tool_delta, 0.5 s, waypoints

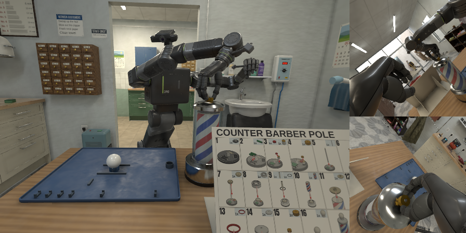R 133 63 651, 0 100 1, -93 0 -37, 23, tips 14 27 124, 24 64 126, 7 64 125, -10 43 56, -22 42 51. L 387 -29 938, -24 71 -66, 36 69 62, 16, tips 15 -31 124, 21 -62 125, 4 -62 126, -12 -62 122, -28 -65 109. Base. Camera 397, 0 22 98, 100 -2 0

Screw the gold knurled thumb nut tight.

R500500500500501468504t500499500i500502500m500502500r500500500l500500500 L500500500i500499500m500500500r500500500l500500500 B500500500
